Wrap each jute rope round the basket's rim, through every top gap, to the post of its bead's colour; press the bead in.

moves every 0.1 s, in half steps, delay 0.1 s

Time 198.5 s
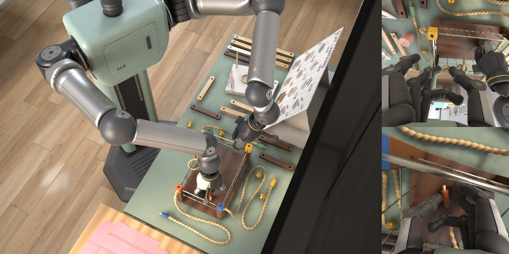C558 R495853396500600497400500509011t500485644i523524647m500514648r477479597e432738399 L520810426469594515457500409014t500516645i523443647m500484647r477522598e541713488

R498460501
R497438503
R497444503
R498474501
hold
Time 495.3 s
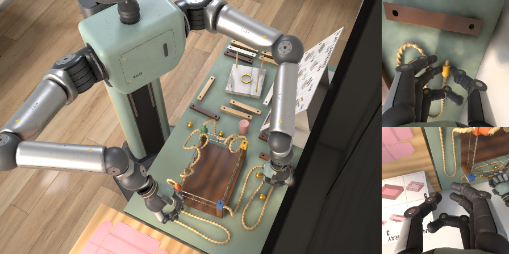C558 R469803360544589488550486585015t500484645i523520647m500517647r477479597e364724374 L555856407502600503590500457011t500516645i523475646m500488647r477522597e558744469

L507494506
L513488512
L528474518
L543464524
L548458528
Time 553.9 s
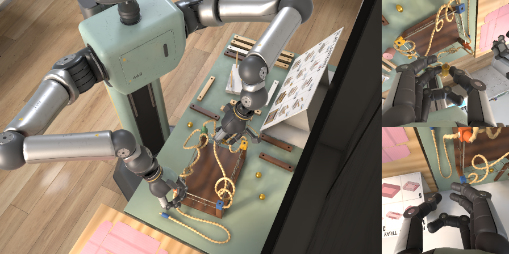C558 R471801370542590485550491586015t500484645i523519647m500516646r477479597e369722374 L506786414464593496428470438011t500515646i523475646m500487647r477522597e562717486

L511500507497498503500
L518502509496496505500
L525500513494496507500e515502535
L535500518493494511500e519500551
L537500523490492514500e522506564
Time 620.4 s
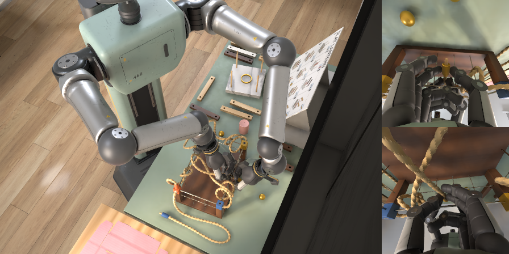C558 R511837408539590482543500590003t500488646i523501642m500509646r477479597e435732381 L520841404457588518461500408013t500517645i523475646m500487646r477522597e549736459

Lt500497500m500507499
Lt500495499m500507498
Lt500494498m500507498
Lt500492497
hold
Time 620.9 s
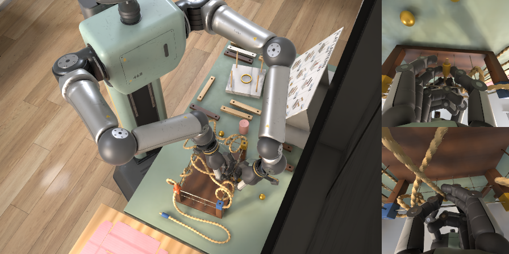C558 R511837408539590482543500590003t500488646i523501642m500509646r477479597e435732381 L520841404457588518461500408012t500517645i523475646m500488647r477522597e549736459

Rt500496499i500512505m500507500
Ri500516504
Ri500515504
Ri500511502m500504501
hold
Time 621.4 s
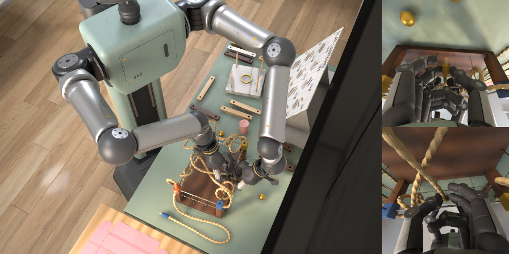C558 R511837408539590482543500590013t500484645i523515646m500515646r477479597e435732381 L520841404457588518461500408011t500516645i523475646m500487648r477522597e549736459

hold
Ri500501500
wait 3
R486484506 L509492496498500493500
R472466513 L519482493494500486500
R459448514500498500500 L520464495491500481500
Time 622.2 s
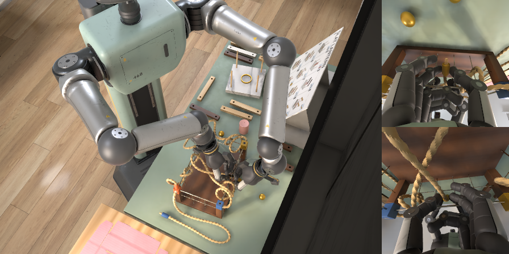C558 R510836409539590482543500590015t500484645i523519647m500516647r477479597e434732381 L521840404458589518461500408011t500516645i523475646m500487648r477522597e549736459

R449436513499496502500 L519450499492500477500
R443428509499496502500 L516440500492500477500
R442424509501496502500e444442493 L515436500490500476500
R442424509501494502500e439442496 L516434502490500476500
R443428509501494502500e438450498 L516436502492500477500
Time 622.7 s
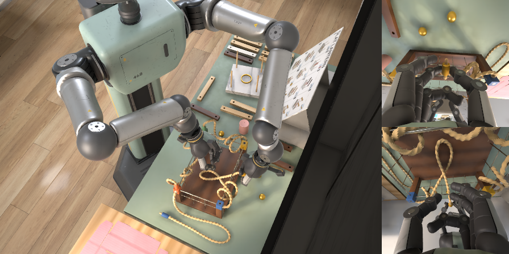C558 R496817411538591483540500592015t500484645i523519647m500516647r477479597e419715378 L527826402479597509461500408011t500516645i523475646m500487648r477522597e550720466

R465456507 L508460502495500486500
R487484503
hold
hold
hold
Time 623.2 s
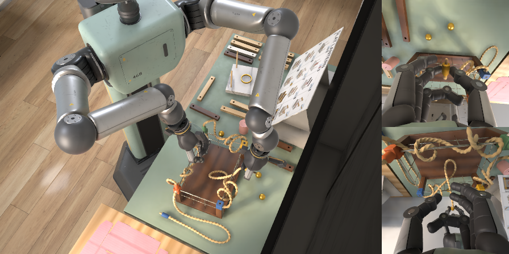C558 R489809412538591485538500593015t500484645i523519647m500516647r477479597e414712378 L529819402487599506461500408011t500516645i523475646m500487648r477522597e549716467

hold
L497496503
R497498503
R499498504
hold
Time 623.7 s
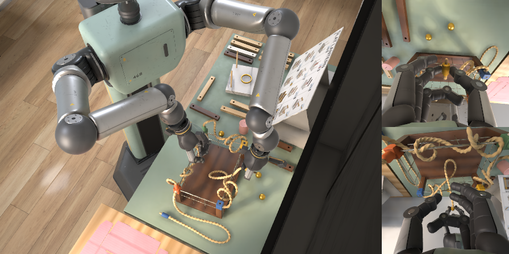C558 R489809412538591485538500592015t500484645i523519647m500516647r477479597e414712378 L529819402487599506461500408011t500516645i523475646m500487648r477522597e549716467

hold
hold
R473490441505506497500 L484442506475532487500
R448480380508512492500 L471388507449566476500
R435476360511514491500e324538468 L461364508437578472500
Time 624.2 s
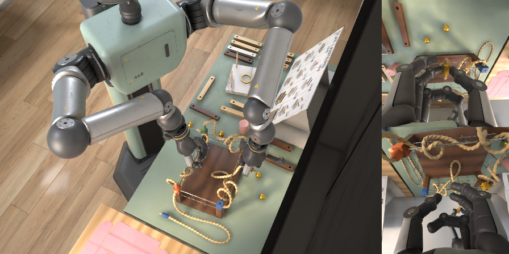C558 R485807400539591486542496591015t500484645i523519647m500516647r477479597e398715374 L527808402495599489440489421011t500516645i523475646m500487648r477522597e552706477

R436476364511514491500e345536491 L458366509437580472500
R452482387508512492500e384532501 L462378508437578472500
R468488414505508495500e424524504 L467392507439578473500
R480492445503506497500 L463400506439580473500
R491494473 L457410507441578473500
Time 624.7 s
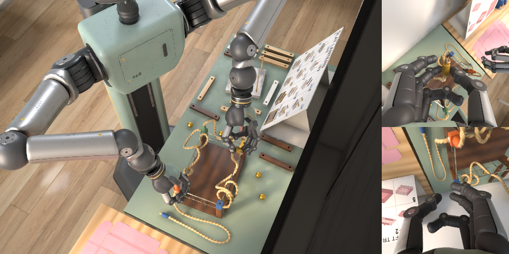C558 R473803373544589489549487586015t500484645i523519647m500516647r477479597e371721373 L517778402493581442402482487011t500516645i523475646m500487648r477522597e558697504

R496496491 L457412505448566477500e530540581
L462406502457554482500e517528561
R498498501 L469402498470538488500e503508540
L476400496481522493500
L481398495493510496500
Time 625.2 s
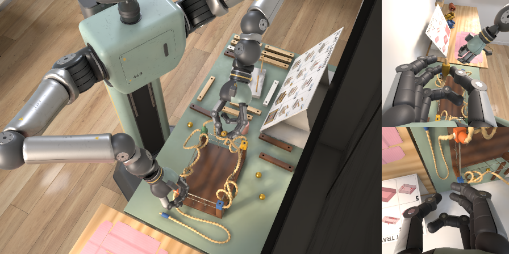C558 R472803371544589488550486586015t500484645i523519647m500516647r477479597e368722374 L507750402470556423408505539011t500516645i523475646m500487648r477522597e563703525

L485402496498504499500
L490438499
L496476501
L499496502
hold
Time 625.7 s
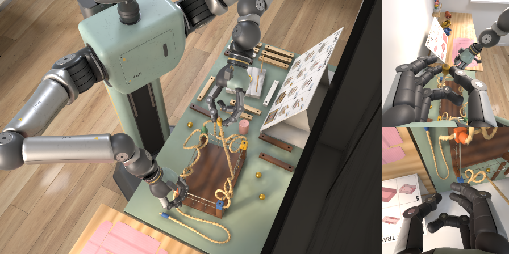C558 R472803371544589488550486586015t500484645i523519647m500516647r477479597e368722374 L505736401469556423409506541011t500516645i523475646m500487648r477522597e560699525

hold
hold
L499500502
hold
hold
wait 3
